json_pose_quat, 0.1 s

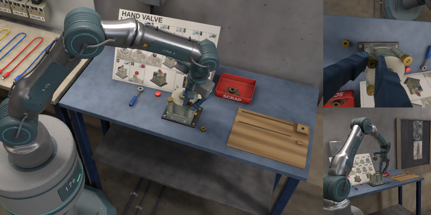R 508 334 114, -21 5 -98, -94 25 21, 18. Base. Camera 730 -507 1055, -24 62 -75, 94 35 -1
{"arm": {"position": [0.508, 0.334, 0.114], "rotation": [0.066, 0.606, -0.789, -0.084], "gripper": 0.018}, "base": [0.000, 0.000, 0.000]}

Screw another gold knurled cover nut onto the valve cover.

{"arm": {"position": [0.511, 0.339, 0.113], "rotation": [0.043, 0.381, -0.918, -0.098], "gripper": 0.000}}
